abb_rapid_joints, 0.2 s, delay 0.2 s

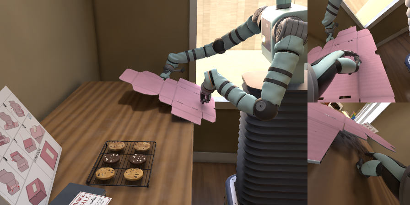R joints 48 37 -34 48 126 -63 -63, 603 -220 786, 13 27 -95, 43 85 31, 0, tips 28 66 79, 22 119 83, 4 33 53. L joints 21 28 -36 115 67 -84 7, 366 55 792, 0 0 -100, -38 92 0, 0, tips 27 -66 79, 24 -93 102, 4 -34 54. Torso joints 256. Base. Camera 423 1488 1378, 13 -92 -37, -99 -12 -3
T_ROB_R: MoveAbsJ [47.5,36.8,-34.2,48.0,126.0,-63.2,-62.6], vmax, fine, tool0;
T_ROB_R: g_MoveTo 0.0;
T_ROB_R: Set_thumb [27.7,65.7,79.4];
T_ROB_R: Set_index [21.9,119.1,83.4];
T_ROB_R: Set_middle [4.4,33.3,53.3];
T_ROB_L: MoveAbsJ [20.8,28.2,-36.4,115.1,67.2,-84.0,7.3], vmax, fine, tool0;
T_ROB_L: g_MoveTo 0.0;
T_ROB_L: Set_thumb [27.5,-65.6,79.0];
T_ROB_L: Set_index [24.5,-92.5,101.7];
T_ROB_L: Set_middle [4.5,-33.8,53.6];
Set_torso [255.8];
Set_base [0.0,0.0,0.0];

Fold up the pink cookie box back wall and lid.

T_ROB_R: MoveAbsJ [48.5,34.4,-35.6,49.2,122.7,-59.8,-60.4], vmax, fine, tool0;
T_ROB_R: Set_thumb [27.8,66.1,79.6];
T_ROB_R: Set_index [22.2,121.8,80.0];
T_ROB_R: Set_middle [4.4,33.3,53.2];
T_ROB_L: MoveAbsJ [20.2,28.3,-36.6,118.3,63.8,-84.8,9.2], vmax, fine, tool0;
T_ROB_L: Set_thumb [27.4,-65.5,79.0];
T_ROB_L: Set_index [24.1,-92.1,101.9];
T_ROB_L: Set_middle [4.5,-33.0,54.2];
